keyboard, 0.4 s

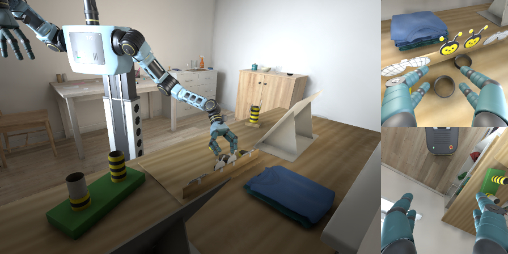R -598 53 713, 0 100 0, 95 0 -32, 112, tips 19 -66 131, 19 66 131, -19 66 131, -19 -66 131. L 163 422 760, 22 62 -76, -96 0 -29, 57, tips 19 37 131, 19 -37 131, -19 -37 131, -19 37 131. Base. Camera 478, 1 39 92, 100 -3 0

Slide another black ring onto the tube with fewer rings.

L> d1 f17 s3 x1 thumb 0 1 0 index 0 -3 0 middle 0 -3 0 ring 0 3 0
